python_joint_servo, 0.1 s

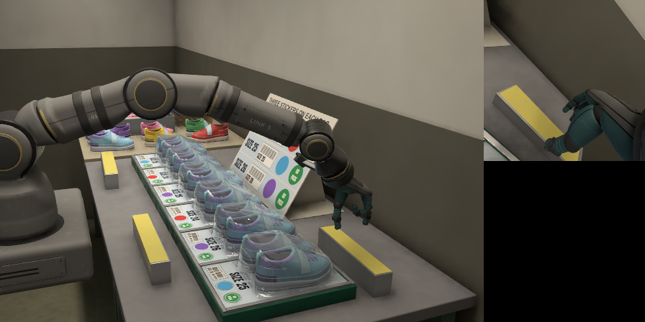R joints 10 64 -9 49 25 33 -28, 695 -125 81, -1 0 -100, 100 -2 -1, 36, tips 12 6 104, 13 72 105, 5 37 62. Torso joints 582. Base. Camera 144 -904 505, 35 89 -30, 93 -36 1
arm.servo_j([0.183, 1.114, -0.149, 0.859, 0.444, 0.584, -0.481])
arm.gripper.move(0.036)
arm.move_thumb(0.012, 0.006, 0.104)
arm.move_index(0.013, 0.072, 0.105)
arm.move_middle(0.005, 0.037, 0.062)
torso.move(0.582)
base.move(0.000, 0.000, 0.000)

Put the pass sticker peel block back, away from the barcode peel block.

arm.servo_j([0.186, 0.897, -0.147, 1.098, 0.433, 0.597, -0.511])
arm.gripper.move(0.035)
